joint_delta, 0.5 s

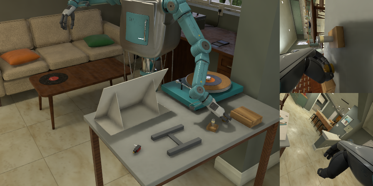R joints 44 75 -30 131 62 -68 36, 438 -293 430, 17 4 -98, 95 25 18, 44, tips 15 17 124, 21 77 125, 4 77 125. L joints -2 42 -6 53 -8 -71 59, 156 691 30, -67 23 -71, -34 -94 1, 26, tips 16 -27 124, 20 -69 125, 4 -68 125. Torso joints 456. Base. Camera 1448 1234 904, -65 -59 -47, -67 74 -1

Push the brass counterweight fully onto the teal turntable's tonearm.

R498500499500498502500500t500500500i500500500m500500500 L261597659760791526331485t503467486i500523492m501511496 T501 B500500500
